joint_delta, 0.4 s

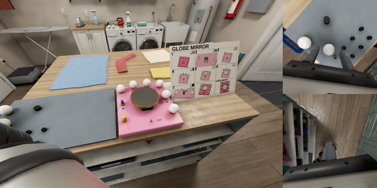R joints 118 109 -115 138 -104 92 -121, 271 -401 1012, 15 -9 -98, -50 -87 0, 0. L joints 98 133 -95 71 104 -86 -83, 48 691 993, 32 -12 -94, -34 -94 0, 65. Torso joints 473. Base. Head 28 43. Camera 113 39 1351, 65 34 -68, 47 -88 0

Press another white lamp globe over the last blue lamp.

R500499500500500500501500 L511499482496497510495500 B500500500
